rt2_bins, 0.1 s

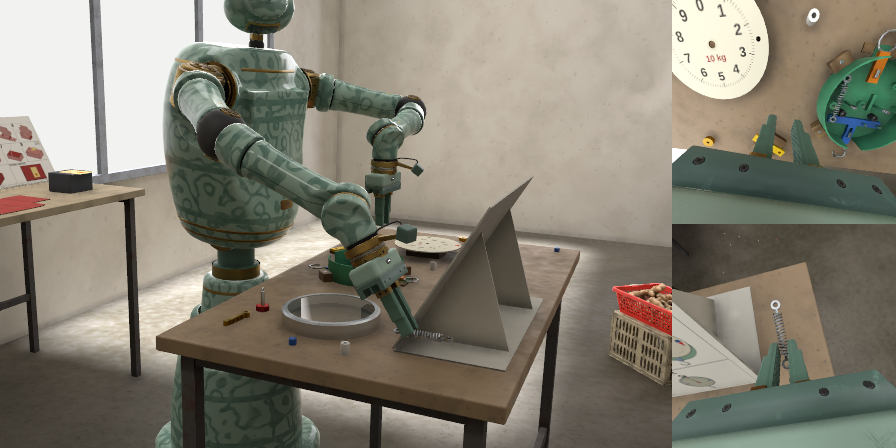R 649 -506 70, 53 1 -85, 2 -100 0, 12. L 369 105 106, 0 1 -100, -7 -100 -1, 22. Base. Camera 986 -1523 458, -41 89 -21, 91 42 2

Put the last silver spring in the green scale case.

0 120 126 138 128 128 128 238 128 128 128 128 128 128 204 128 128 128
